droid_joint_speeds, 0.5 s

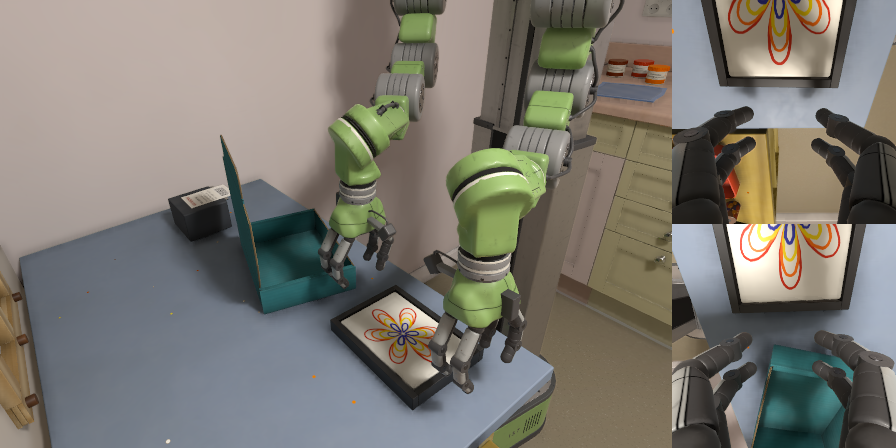R joints -44 18 49 33 43 -129 82, 467 151 78, 1 -7 -100, 99 13 0, 64, tips 18 -40 147, 18 40 147, -18 40 147, -18 -40 147. L joints 30 -15 65 59 49 -139 29, 433 421 75, -1 7 -100, -99 -13 0, 63, tips 18 40 146, 18 -39 146, -18 -39 146, -18 39 146. Torso joints 734. Base. Camera 770 710 544, -37 -78 -51, -89 46 -6

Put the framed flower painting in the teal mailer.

[0.03, 0.10, -0.18, -0.13, -0.19, 0.34, -0.24, 0.49, 0.000, 0.000, 0.000, 0.000, 0.000, 0.000, 0.000, 0.000, 0.000, 0.000, 0.000, 0.000, -0.02, 0.09, -0.27, 0.04, -0.16, 0.24, -0.11, 0.49, 0.000, 0.000, 0.000, 0.000, 0.000, 0.000, 0.000, 0.000, 0.000, 0.000, 0.000, 0.000, -0.007, 0.000, 0.000, 0.000]
